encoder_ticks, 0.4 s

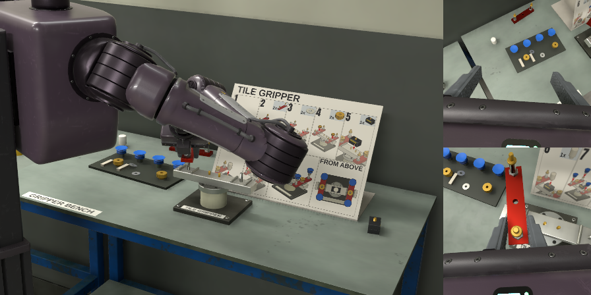R joints 56 40 -75 128 -53 -45 -78, 411 33 152, 47 49 -73, 72 -70 -1, 29. L joints 101 147 -59 143 -78 30 -94, 256 434 345, 63 -9 -77, -19 -98 -4, 110. Torso joints 765. Base. Camera -486 -1145 714, 61 71 -35, 77 -64 3
2687,2507,1195,3506,1449,1539,1164,29,3199,3718,1379,3676,1161,2390,975,110,765,0,0,2048

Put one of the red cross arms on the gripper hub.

2695,2663,1265,3565,1401,1563,1282,0,3198,3718,1379,3676,1161,2390,974,110,765,0,0,2048
